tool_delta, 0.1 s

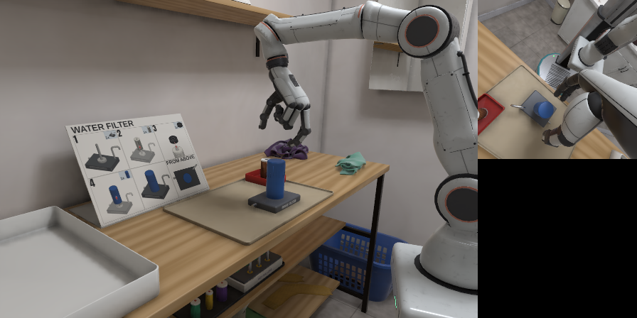R 125 181 1043, -32 92 20, 79 38 -48, 90, tips 21 10 177, 34 122 178, 9 121 177, -14 57 94, -30 55 85. Base. Camera 1240, 0 25 97, 100 -2 0

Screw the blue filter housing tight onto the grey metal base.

done
